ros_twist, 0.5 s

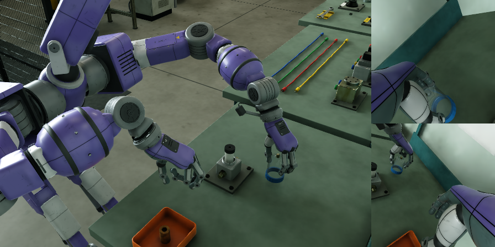R 524 -80 192, 0 0 -100, 92 39 0, 46, tips 15 16 125, 24 77 125, 6 78 125, -10 40 66. L 670 213 78, 0 0 -100, -90 44 0, 42, tips 15 -17 124, 24 -74 125, 6 -75 125, -10 -41 57. Base. Camera 865 -574 780, -44 69 -58, 85 53 -3

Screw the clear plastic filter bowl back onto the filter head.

right_twist: {linear: {x: 0.000, y: 0.000, z: 0.000}, angular: {x: 0.00, y: 0.00, z: 0.00}}
right_gripper: {position: 0.046}
right_thumb: {thumb_x: 0.000, thumb_y: 0.000, thumb_z: 0.000}
right_index: {index_x: 0.000, index_y: 0.000, index_z: 0.000}
right_middle: {middle_x: 0.000, middle_y: 0.000, middle_z: 0.000}
right_ring: {ring_x: 0.000, ring_y: 0.000, ring_z: 0.000}
left_twist: {linear: {x: -0.012, y: -0.004, z: 0.085}, angular: {x: 0.00, y: 0.00, z: 0.29}}
left_gripper: {position: 0.027}
left_thumb: {thumb_x: 0.000, thumb_y: 0.000, thumb_z: 0.000}
left_index: {index_x: 0.000, index_y: 0.000, index_z: 0.000}
left_middle: {middle_x: 0.000, middle_y: 0.000, middle_z: 0.000}
left_ring: {ring_x: 0.000, ring_y: -0.002, ring_z: -0.002}
cmd_vel: {linear: {x: 0.000, y: 0.000}, angular: {z: 0.000}}
